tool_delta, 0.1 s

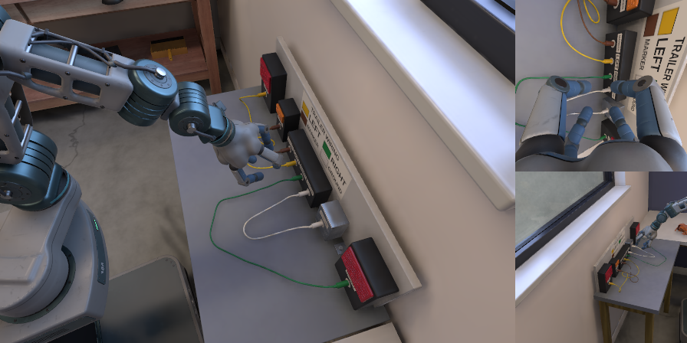R 15 589 410, 51 84 17, 79 -38 -48, 52, tips 0 -36 158, 35 0 157, 0 35 157, -36 0 158. Base. Camera 1556, 0 84 54, 100 0 0

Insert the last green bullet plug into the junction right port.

R496496498503497500499t500499500i500500500m500500500r500500500 B500500500
